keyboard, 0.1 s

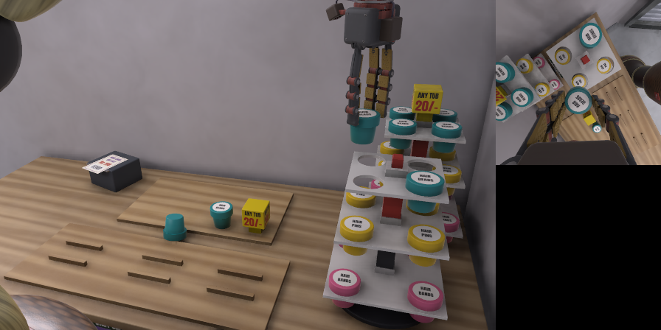R 204 253 746, 0 100 1, -75 0 -67, 56. Base. Camera 618, -2 43 90, 100 4 0

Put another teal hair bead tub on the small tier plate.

> d5 f5 s8 e4 x4
